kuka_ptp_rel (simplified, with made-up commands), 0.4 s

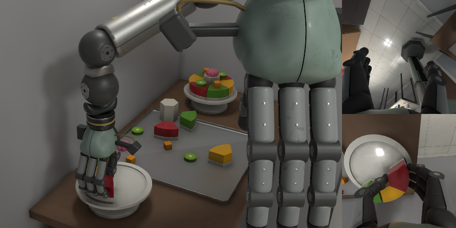R joints 74 21 -99 58 -69 -4 64, 616 -176 91, 0 4 -100, 46 89 3, 41, tips 0 -31 145, 23 26 146, 0 28 146, -23 26 146. L joints -10 137 23 117 -71 43 -132, 430 359 515, 0 0 -100, 0 -100 0, 126, tips 0 76 145, 23 -74 147, 0 -74 147, -23 -74 147. Torso joints 863. Base. Camera 542 699 741, -7 -88 -47, -100 6 4

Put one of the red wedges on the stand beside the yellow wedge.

R: PTP_REL {A1 -0.36, A2 -0.38, A3 -0.18, A4 -0.89, A5 0.44, A6 0.12, A7 -0.45}
R: GRIP(26.3)
L: PTP_REL {A1 -0.05, A2 0.04, A3 0.03, A4 -0.03, A5 0.02, A6 0.01, A7 0.02}
